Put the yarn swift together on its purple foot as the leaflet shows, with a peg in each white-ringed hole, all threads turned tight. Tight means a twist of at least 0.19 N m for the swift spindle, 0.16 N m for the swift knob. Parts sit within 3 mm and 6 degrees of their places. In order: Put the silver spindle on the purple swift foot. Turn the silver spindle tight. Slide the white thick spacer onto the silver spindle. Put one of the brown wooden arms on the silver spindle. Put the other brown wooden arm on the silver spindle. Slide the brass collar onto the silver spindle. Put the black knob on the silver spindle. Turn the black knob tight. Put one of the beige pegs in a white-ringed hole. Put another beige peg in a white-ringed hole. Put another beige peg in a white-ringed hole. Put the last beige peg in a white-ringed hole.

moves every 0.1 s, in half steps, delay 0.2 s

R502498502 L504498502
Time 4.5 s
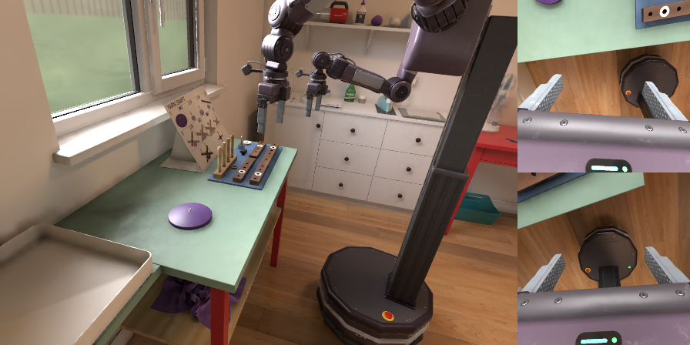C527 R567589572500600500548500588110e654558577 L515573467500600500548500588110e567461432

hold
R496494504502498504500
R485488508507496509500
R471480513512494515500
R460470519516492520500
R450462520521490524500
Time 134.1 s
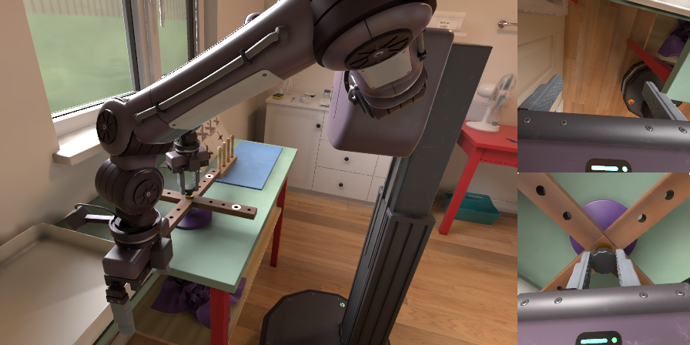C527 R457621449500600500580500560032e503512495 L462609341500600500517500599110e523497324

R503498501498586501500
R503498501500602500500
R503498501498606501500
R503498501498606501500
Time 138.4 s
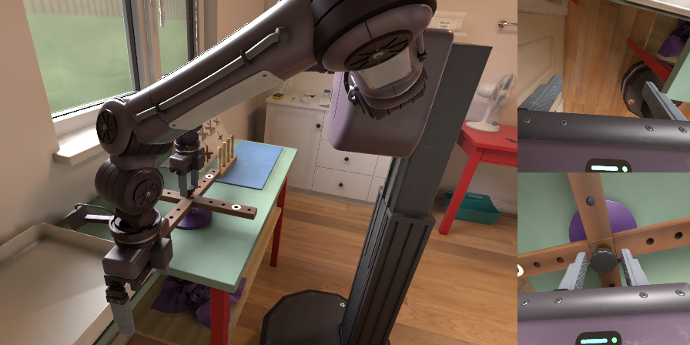C527 R457622449500600500537500593046e503531502 L462609341500600500517500599110e523497324

R503496501500394500500e498458480
R504498503500394500500
R502498504500394500500
R501498502500394500500
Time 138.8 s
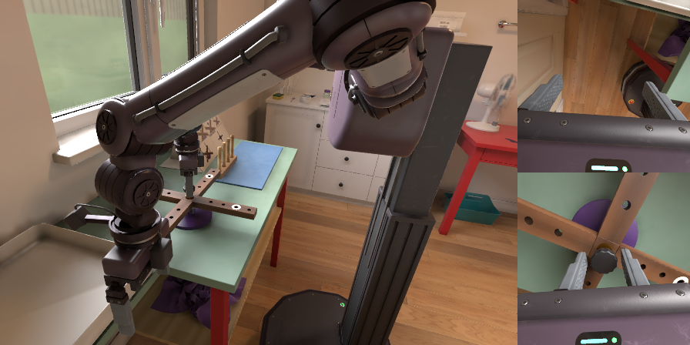C527 R457621449500600500456500590046e503522500 L462609341500600500517500599110e523497324

R503498501500394500500
R504498500500394500500
R504498503500396500500
R504498503500396500500
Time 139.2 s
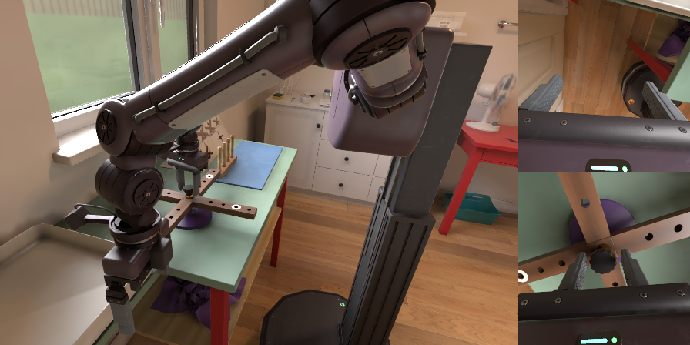C527 R457622449500600500404500528046e503517497 L462609341500600500517500599110e523497324

R503498501500394500500e501494493
R501498502500394500500e500504496
R502500504500394500500e499506498
R502498504500394500500e499506498
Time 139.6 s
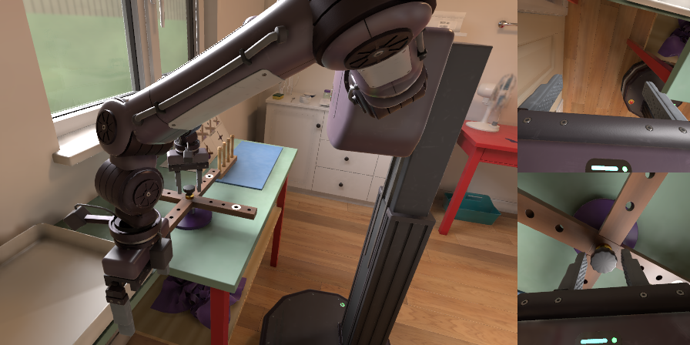C527 R457621449500600500414500449046e503514496 L462609341500600500517500599110e523497324

R504498503500394500500e500502496
R503498501500394500500e500500496
R503498501500394500500e499506494
R503500501500394500500e500504491
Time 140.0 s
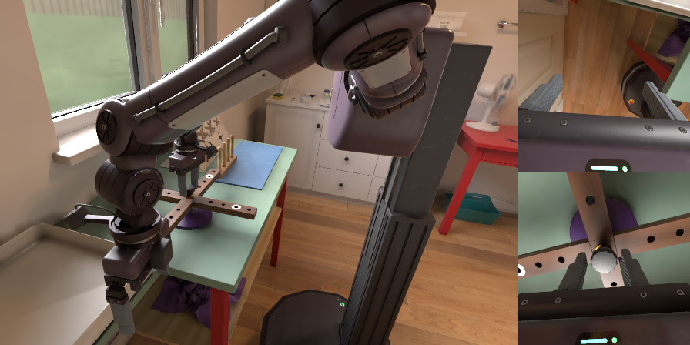C527 R457621449500600500479500402046e503514496 L462609341500600500517500599110e523497324

R504500503500394500500e500502496
R504498503500394500500e499508498
R503498501500394500500e499506498
R501498502500394500500e500502491
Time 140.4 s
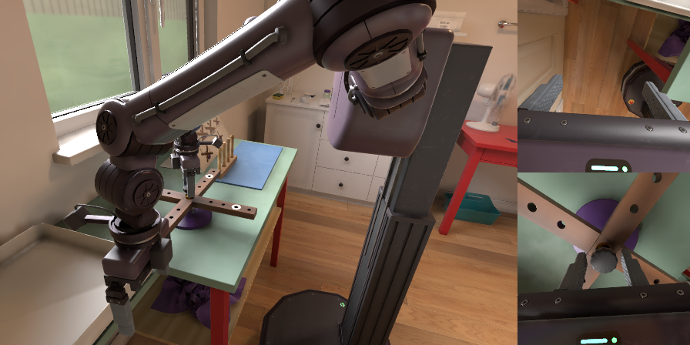C527 R457622449500600500557500418046e503514496 L462609341500600500517500599110e523497324

R501498502500394500500e500502491
R504498503500394500500e500502496
R504498503500394500500e500502496
R503498501500394500500e500502491
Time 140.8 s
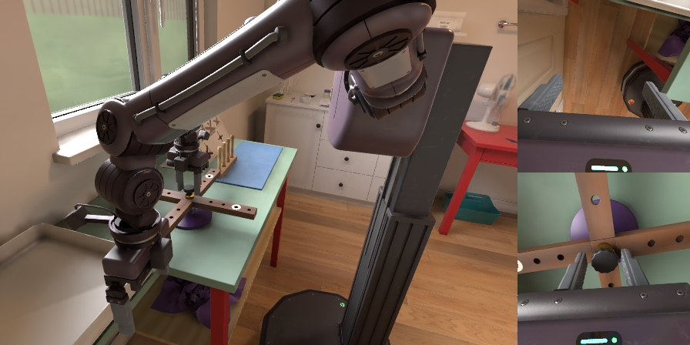C527 R457621449500600500597500476046e503514496 L462609341500600500517500599110e523497324

R503498501500402500500e500500491
R503498501500440500500
hold
R504500503500498500500
